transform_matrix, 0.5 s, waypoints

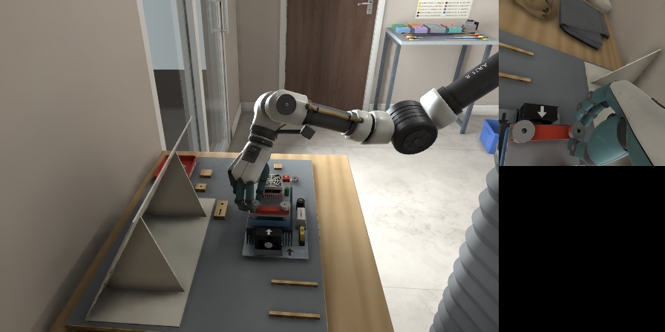R 585 -287 953, 0 0 -100, 72 70 0, 23, tips 15 27 124, 24 65 125, 6 66 126, -10 40 63, -21 39 56. Base. Camera 728 378 1466, -17 -84 -52, -98 21 -2
matrix: -0.698 0.716 0.003 0.585 0.716 0.698 0.000 -0.287 -0.002 0.002 -1.000 0.953; gripper: 0.023; thumb: 0.015 0.027 0.124; index: 0.024 0.065 0.125; middle: 0.006 0.066 0.126; ring: -0.010 0.040 0.063; little: -0.021 0.039 0.056
base: 0.000 0.000 0.000

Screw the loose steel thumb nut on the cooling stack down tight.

matrix: -0.687 0.727 0.000 0.584 0.727 0.687 0.005 -0.288 0.004 0.004 -1.000 0.953; gripper: 0.018; index: 0.024 0.060 0.125; middle: 0.006 0.060 0.125; ring: -0.010 0.040 0.066; little: -0.021 0.039 0.060
